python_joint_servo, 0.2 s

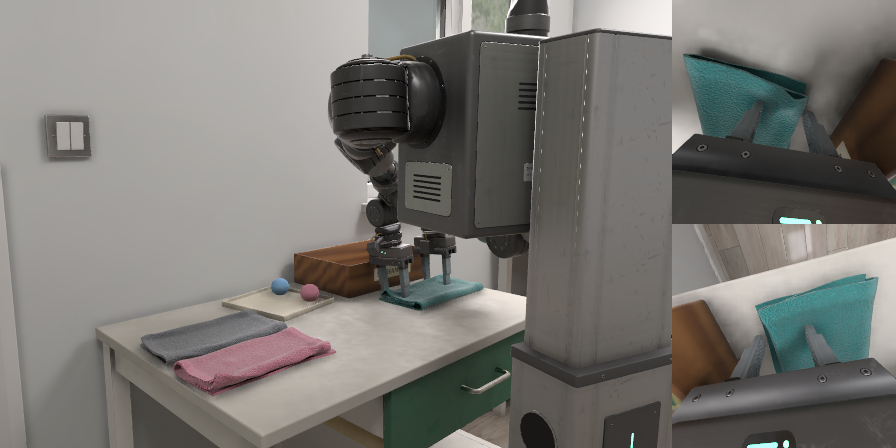R joints 40 0 -6 62 8 -108 -112, 627 -254 19, -10 -3 -99, -94 -31 10, 56. L joints 84 -24 -138 38 -47 35 97, 569 -87 19, -7 -11 -99, 94 32 -10, 57. Torso joints 752. Base. Camera -635 638 410, 90 -42 -15, -42 -91 0
right.servo_j([0.706, 0.009, -0.097, 1.082, 0.134, -1.888, -1.958])
right.gripper.move(0.056)
left.servo_j([1.460, -0.413, -2.408, 0.667, -0.821, 0.614, 1.688])
left.gripper.move(0.057)
torso.move(0.752)
base.move(0.000, 0.000, 0.000)

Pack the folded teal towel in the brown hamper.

right.servo_j([0.705, 0.008, -0.094, 1.075, 0.134, -1.879, -1.959])
left.servo_j([1.454, -0.415, -2.413, 0.660, -0.818, 0.614, 1.686])
left.gripper.move(0.056)
